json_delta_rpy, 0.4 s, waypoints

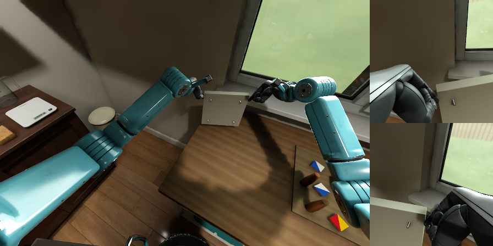R 641 -223 991, 15 52 -84, 98 -22 4, 0, tips 21 44 80, 17 51 125, 6 43 74. L 642 -20 990, 15 -52 -84, -97 -23 -4, 0, tips 21 -44 80, 17 -51 125, 6 -43 74. Base. Head 5 48. Camera 140 7 1381, 66 6 -74, 9 -100 0

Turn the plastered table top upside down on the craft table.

{"right": {"position": {"x": -1.0, "y": 10.2, "z": 1.7}, "rotation": {"roll": 0.8, "pitch": -0.2, "yaw": 0.9}, "thumb": {"thumb_x": 0.0, "thumb_y": 0.1, "thumb_z": -0.2}, "index": {"index_x": 0.9, "index_y": -1.6, "index_z": -0.9}, "middle": {"middle_x": -0.8, "middle_y": 0.3, "middle_z": 0.4}}, "left": {"position": {"x": -2.8, "y": -9.8, "z": 2.7}, "rotation": {"roll": -0.9, "pitch": -0.2, "yaw": -1.0}, "thumb": {"thumb_x": 0.7, "thumb_y": -0.5, "thumb_z": 0.3}, "index": {"index_x": 1.0, "index_y": 2.0, "index_z": -1.0}, "middle": {"middle_x": 0.0, "middle_y": 0.0, "middle_z": -0.1}}, "base": {"forward": 0.3, "left": 0.1, "turn_left": 0.0}}
